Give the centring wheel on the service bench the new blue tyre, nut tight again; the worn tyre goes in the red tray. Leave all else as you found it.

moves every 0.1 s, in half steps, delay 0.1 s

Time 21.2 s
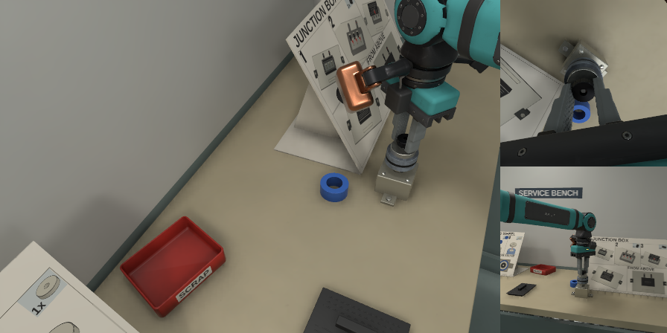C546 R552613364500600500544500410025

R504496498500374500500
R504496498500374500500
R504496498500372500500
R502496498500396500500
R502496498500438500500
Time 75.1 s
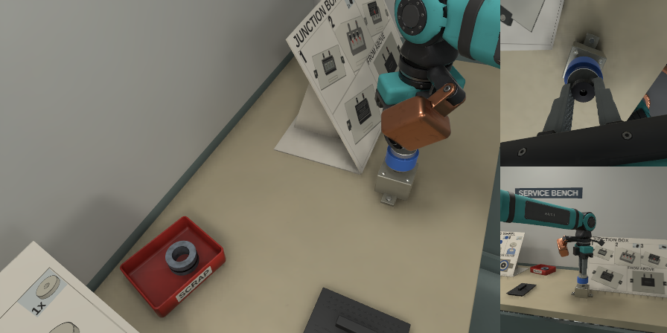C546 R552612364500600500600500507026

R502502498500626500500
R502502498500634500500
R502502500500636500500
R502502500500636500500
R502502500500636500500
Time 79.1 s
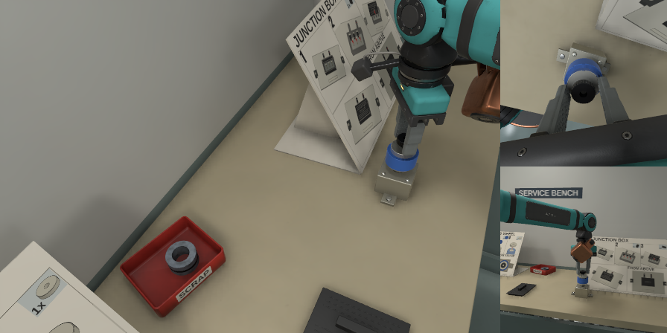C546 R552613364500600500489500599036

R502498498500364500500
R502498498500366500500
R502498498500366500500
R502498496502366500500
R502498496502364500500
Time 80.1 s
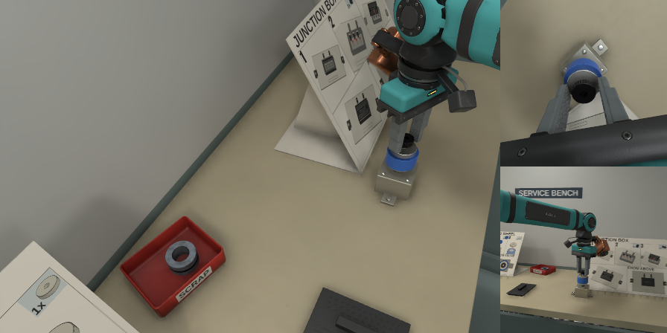C546 R552613364500600500419500441036

R502496498500366502500
R502496498500364502500
R502498498500364500500
R500498498500364500500
R500498498500366500500
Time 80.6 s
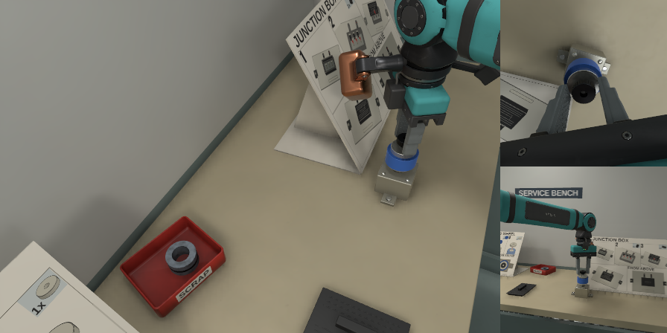C546 R552613364500600500510500401036

R502496498500366500500
R502498498500366500500
R502498498498366500500
R502498498498364500500
R502498498500372500500
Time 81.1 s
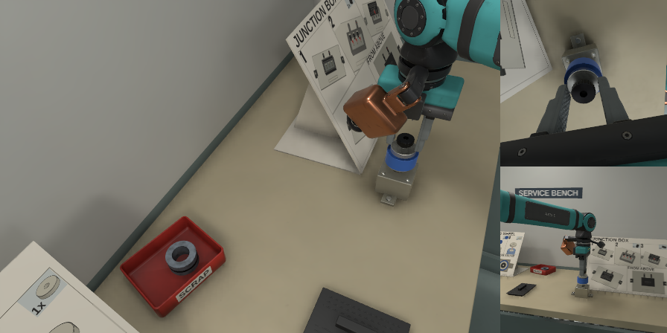C546 R552613364500600500591500458036

R502498498500412500500
R500498498500456500500
R500496498
hold
hold
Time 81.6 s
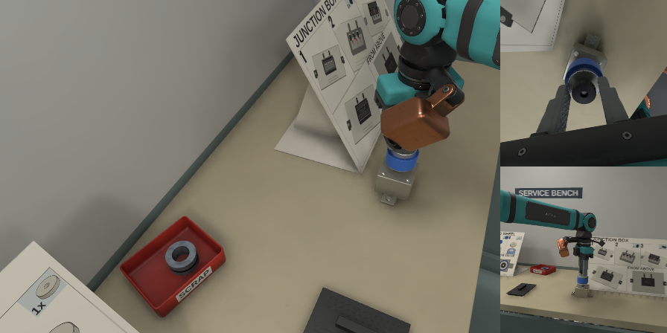C546 R552613364500600500600500507036

R502498498500500500464
hold
hold
hold
R502498498500508500500
R502498498500548500500
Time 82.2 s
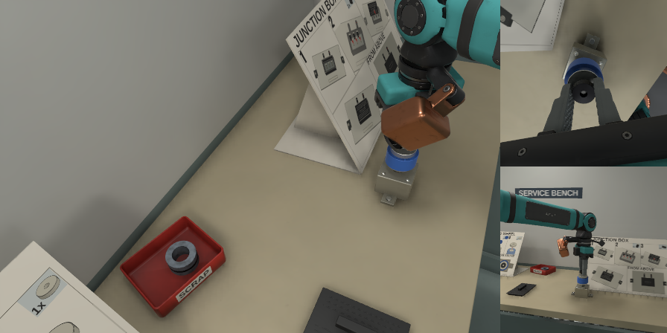C546 R552613364500600500600500507025

R502498498500592500500
R502498498500622500500
R502498498500632500500
R502498498500634500500
R502498498500634500500
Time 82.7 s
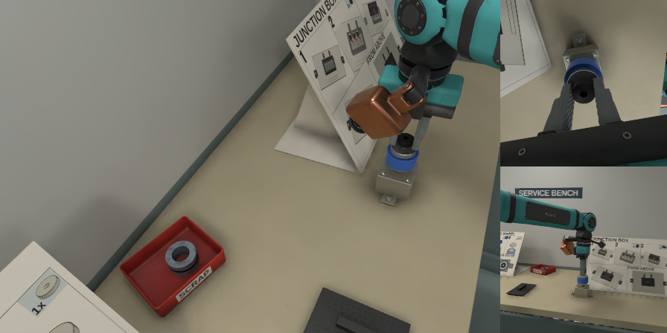C546 R552613364500600500584500445025

R500498498500634500500
R500498498500636500500
R500498498500636500500
R500498498500636500500
R500498498500634500500
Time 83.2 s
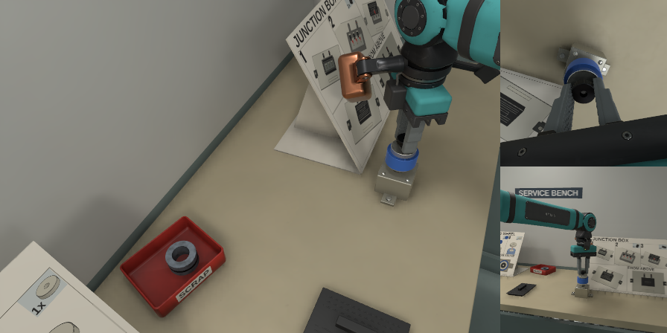C546 R552613364500600500495500400025

R500498498500634500500
R500498498500634500500
R500498498500636500500
R500498498500636500500
R502498498500636500500
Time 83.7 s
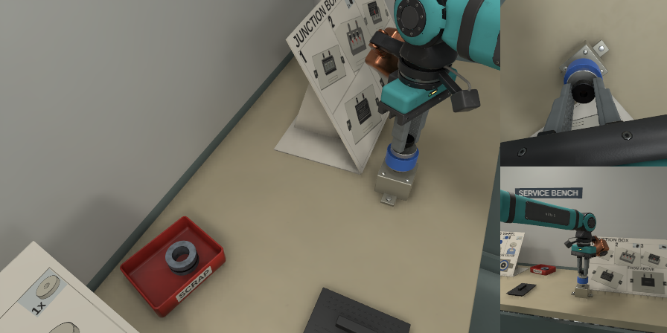C546 R552613364500600500411500454025

R502498498500634500500
R502498498500634500500
R502498498500634500500
R502498498500636500500
R502498498500636500500
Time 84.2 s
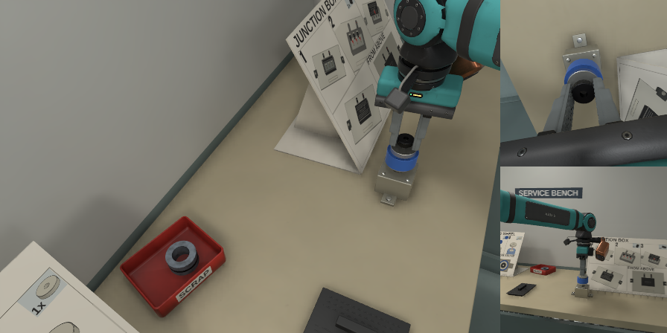C546 R552613364500600500415500553025

R502498498500636500500
R502498498500634500500
R502498498500634500500
R502498498500634500500
R502498498500628500500
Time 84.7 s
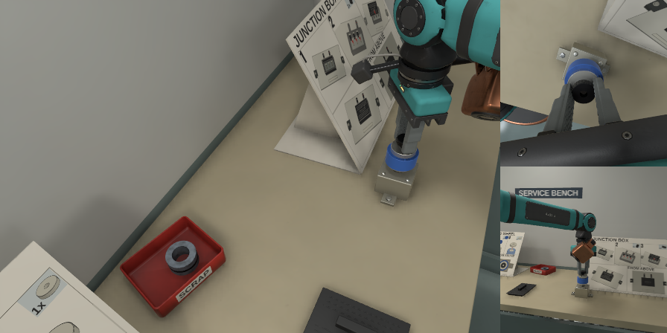C546 R552613364500600500503500600025

R502498498500590500500
hold
hold
R502498498500502500500
hold
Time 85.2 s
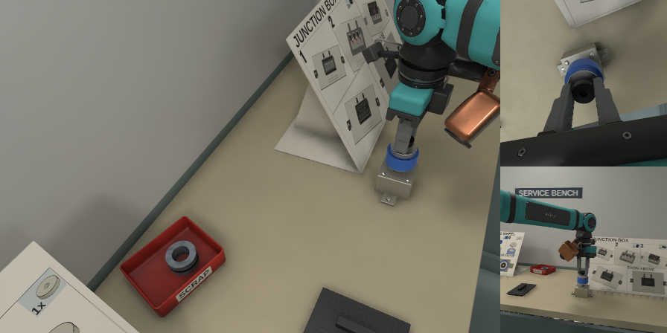C546 R552613364500600500559500580025

hold
R502498498500500500511
hold
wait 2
R502498498500492500500
R502498498500454500500
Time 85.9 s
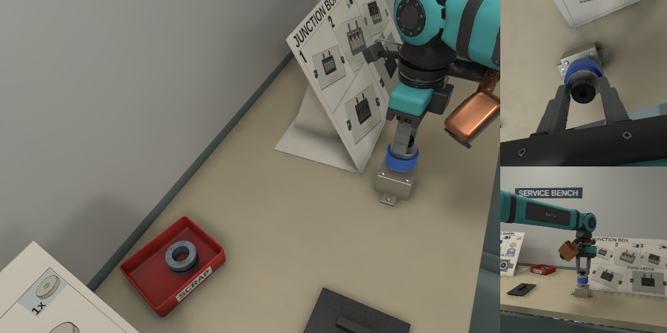C546 R552613364500600500560500580036

R502498498500410500500
R502498498500378500500
R500498496502368500500
R500498496502366500500
R502496496500364500500
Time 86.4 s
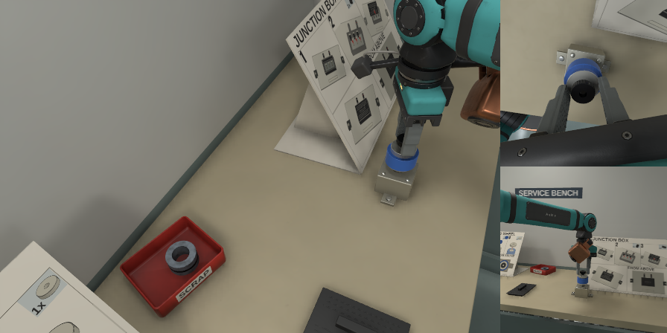C546 R552613364500600500499500600036

R502496498500364500500
R502498498500364500500
R502498498500366502500
R502498498500366502500
R502496498500366502500
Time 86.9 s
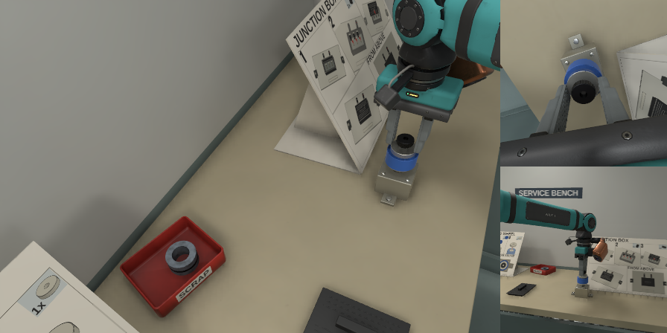C546 R552613364500600499413501550036

R502498498502364500500
R502498498502364500500
R502498498502364500500
R502496498500366502500
R502496498500366502500
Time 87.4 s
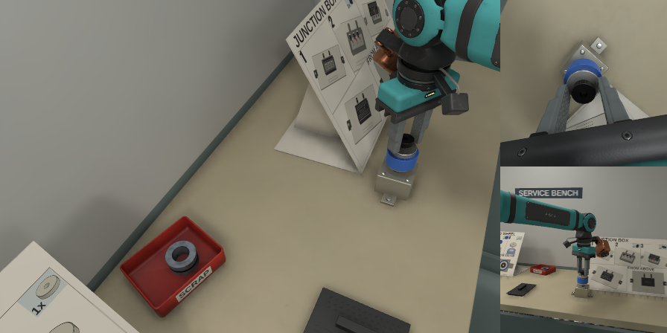C546 R552613364501600500413501450036

R502498498500366500500
R500498498500364500500
R500498498500364500500
R502496498500366500500
R502498498500366500500
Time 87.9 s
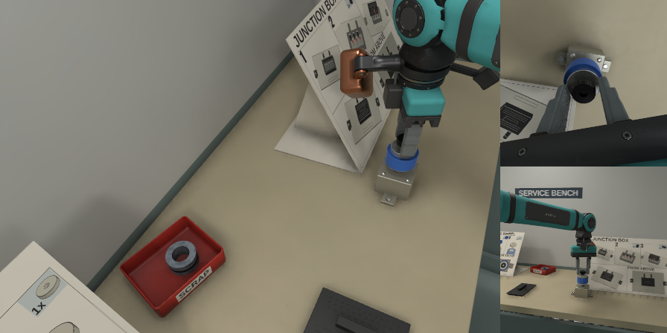C546 R552613364500600500500500400036

R502498498498366500500
R502498498498364500500
R502498498498364500500
R502496498500364500500
R502498498500374500500
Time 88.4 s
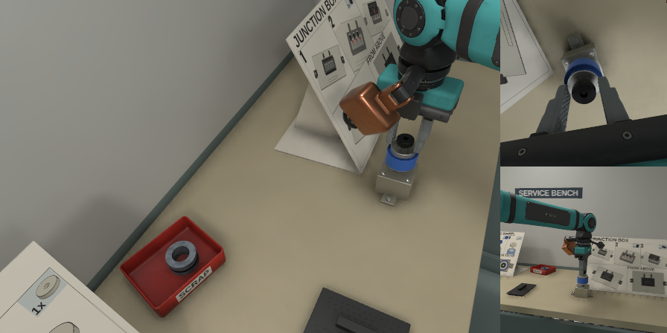C546 R552613364500600500586500449036

R502498498500412500500
R502498498500456500500
hold
hold
hold
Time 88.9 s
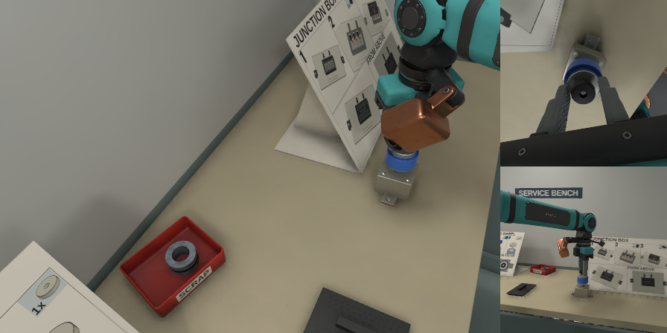C546 R552613364500600500600500507036

R500498496500500500464
hold
hold
hold
R502496498500508500500
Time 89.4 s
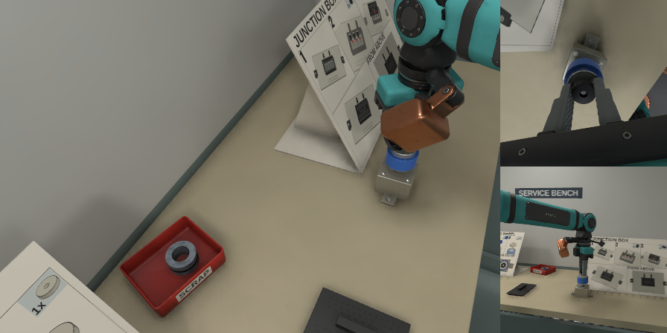C546 R552613364500600500600500507026

R502496498500546500500
R502498498500590500500
R502498498500622500500
R502498498500634500500
R502498498500636500500
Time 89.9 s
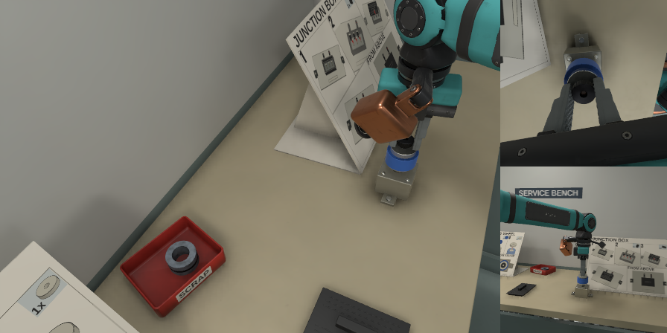C546 R552613364500600500589500454026

R502498498500636500500
R502498498500634500500
R500498498500634500500
R500498498500634500500
R500498498500636500500
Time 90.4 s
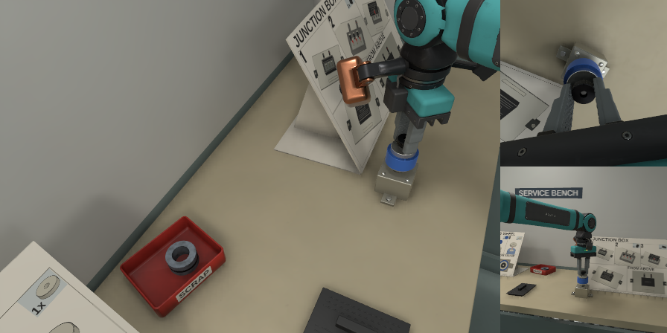C546 R552613364500600500506500400026

R502498498500636500500
R502498498500636500500
R502498498500634500500
R502498498500634500500
R502498498500634500500
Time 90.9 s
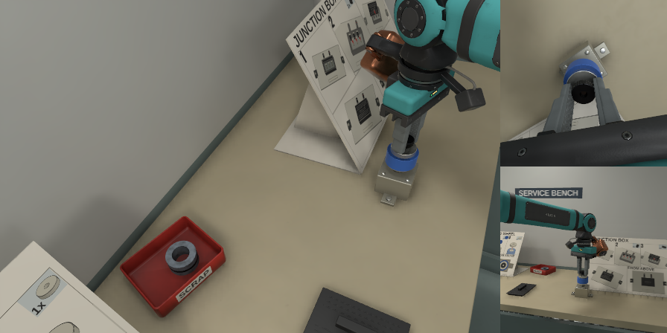C546 R552613364500600500417500445026

R502498498500636500500
R502498498500636500500
R502498498500636500500
R502498498500634500500
R502498498500634500500
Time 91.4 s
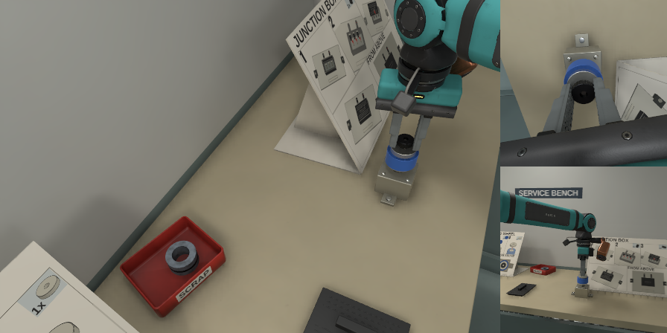C546 R552613364500600500410500545026

R502498498500634500500
R502498498500636500500
R502498498500636500500
R502498498500636500500
R502498498500634500500
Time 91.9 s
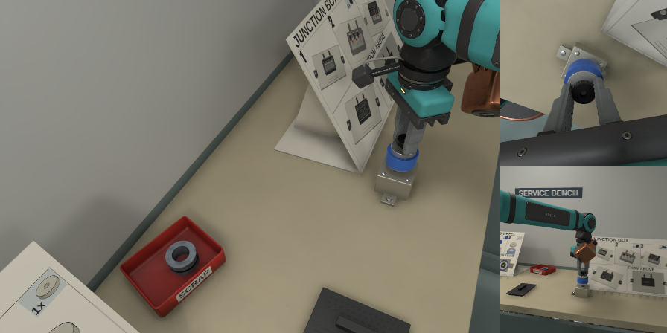C546 R552613364500600500493500600026

R502498498500628500500
R502498498500588500500
R502498498500544500500
hold
hold
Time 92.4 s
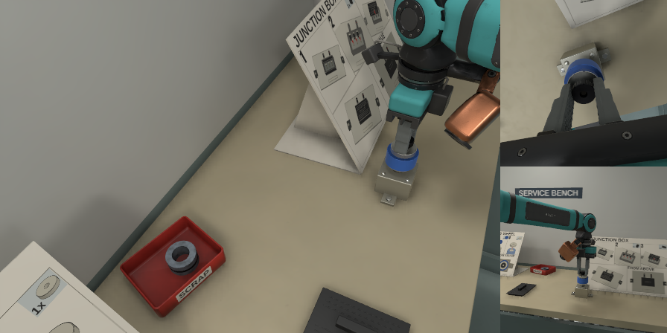C546 R552613364500600500559500581026

hold
R502498498500500500510
hold
hold
hold
R502496498500492500500
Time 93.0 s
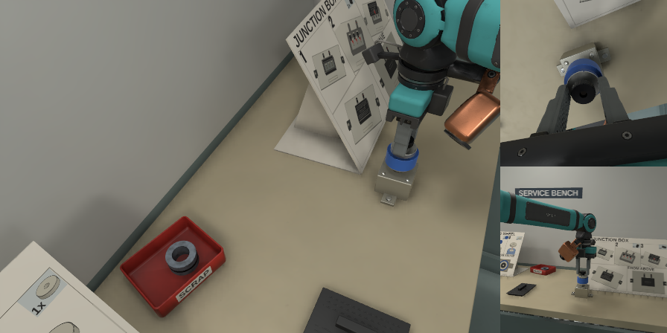C546 R552614364500600500559500580036

R502496498500454500500
R502496498500410500500
R500498498500378500500
R500498498500368500500
R500498496500366500500
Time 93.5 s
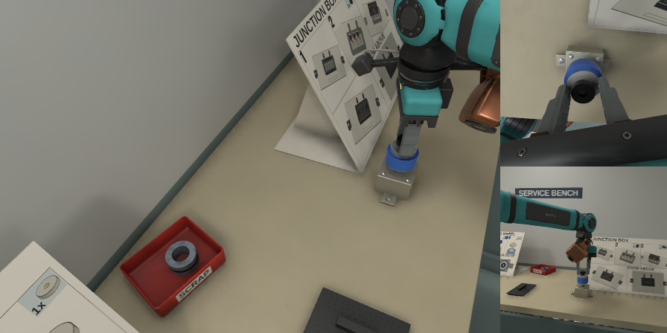C546 R552613364500600500509500600036

R502498496500366500500
R502496496500364502500
R502496498500364502500
R502496498502364502500
R502498498502366500500
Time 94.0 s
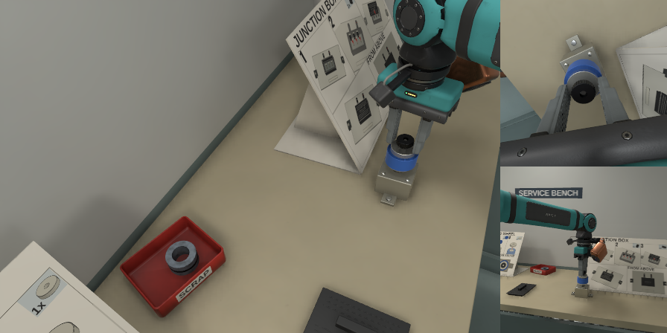C546 R552613364500600499419500558036

R502498498502366500500
R502498498500366500500
R502498498500364502500
R502496498500364502500
R502496498500366502500
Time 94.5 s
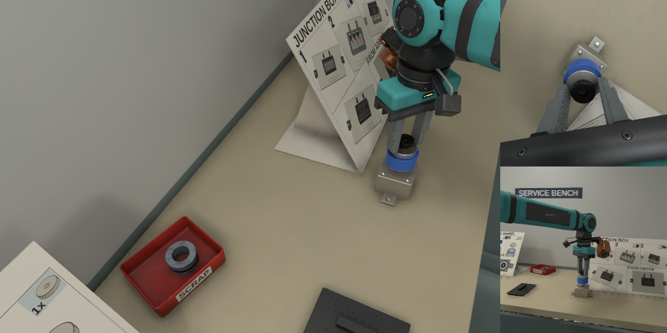C546 R552613364500600500409500459036

R502496498500366500500
R502498498500366500500
R502498498500364500500
R502498498500364502500
R502496498500364502500
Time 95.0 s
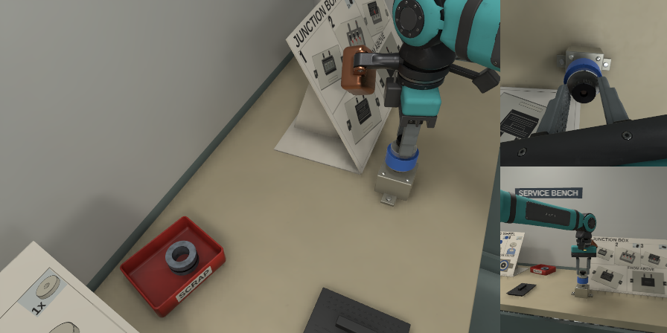C546 R552613364501600500489500401036

R502496498500366502500
R500496498500366500500
R500498498500366500500
R502498498500364500500
R502498498500364500500
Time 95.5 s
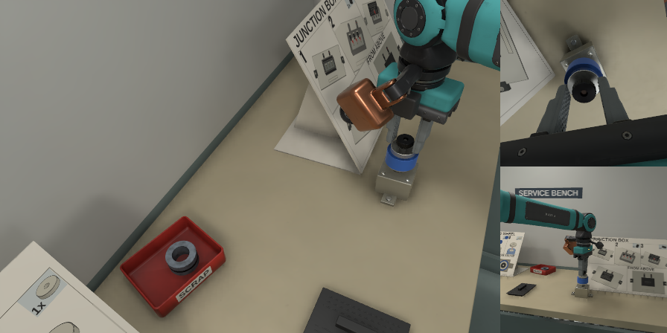C546 R552613364500600500580500440036

R502496498500372500500
R502498498500412500500
R502498498
R502498496500488498500
hold
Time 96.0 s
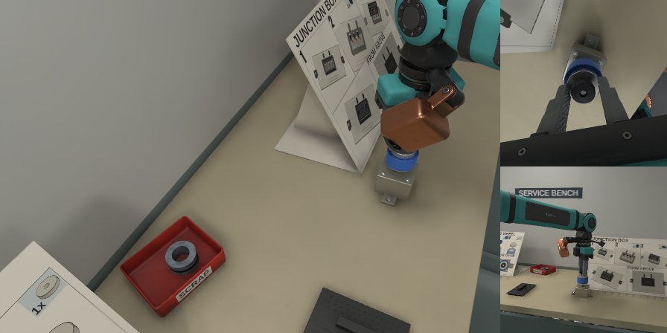C546 R552613364500600500600500507036

hold
R502498498500500500464
hold
hold
hold
R502498498500508500500
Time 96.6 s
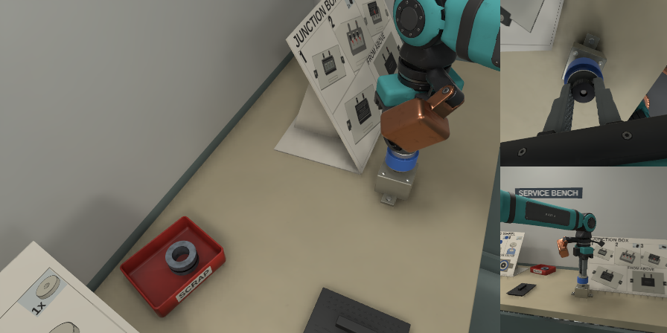C546 R552613364500600500600500507026

R502498498500548500500
R502498498500592500500
R502498498500622500500
R502498498500632500500
R502498498500634500500
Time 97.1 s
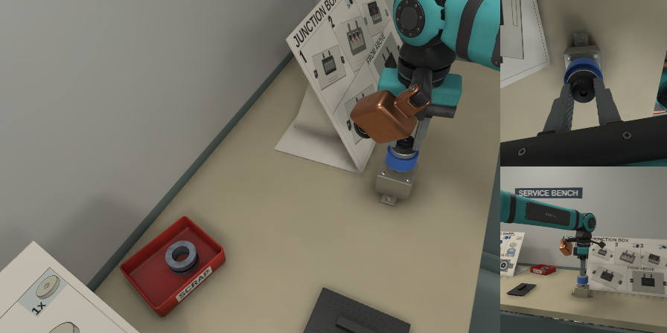C546 R552613364500600500589500454026

R502498498500634500500
R502498498502634500500
R502498498502636500500
R502498498500636500500
R502498498500636500500
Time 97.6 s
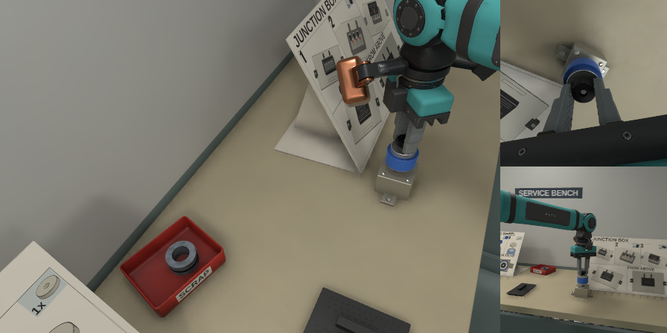C546 R552613364500600500505500400026

R502498498502634500500
R502498498500634500500
R502498498500634500500
R502498498500636500500
R502498498500636498500
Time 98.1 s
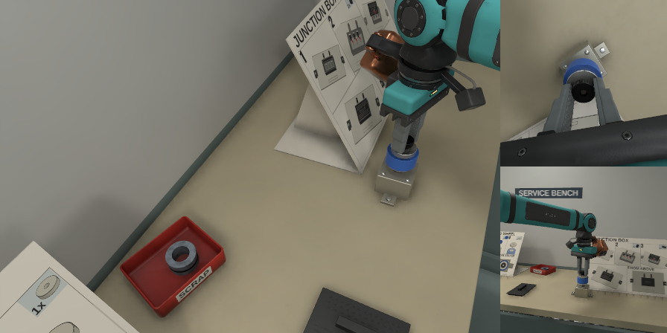C546 R552613364500600500417500445026

R502498498500636498500
R502498498500634500500
R502498498500634500500
R502498498500634500500
R502498498500636500500
